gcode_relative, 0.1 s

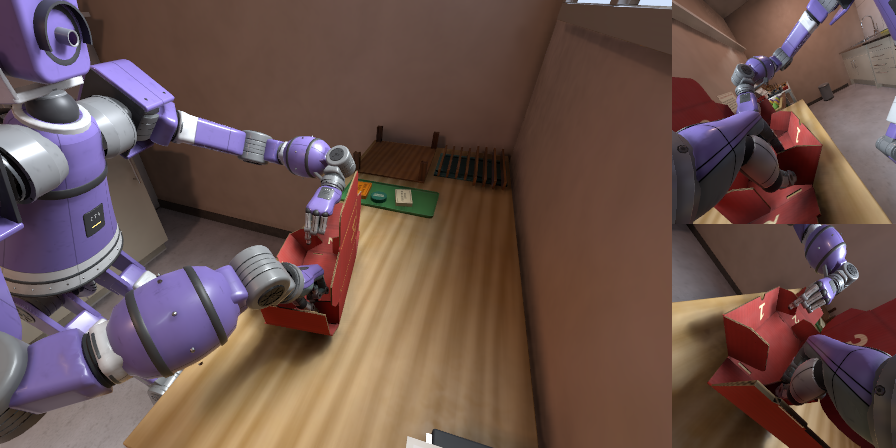R 561 -63 868, 28 1 -96, 1 100 1, 0, tips 15 43 124, 16 55 125, 6 46 63, -10 43 55. L 500 149 879, -15 -34 -93, 6 93 -36, 10, tips 15 -29 125, 15 -64 125, 7 -43 71, -10 -41 66. Base. Camera 691 -450 1372, -16 79 -59, 98 19 -2

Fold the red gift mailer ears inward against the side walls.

T2 G91 G1 X1.2 Y1.7 Z0.2 A0.0 B0.0 C-0.5 S7.2
T2 M100 (thumb) -0.1 -2.4 -0.5
T2 M100 (index) 0.4 0.8 0.9
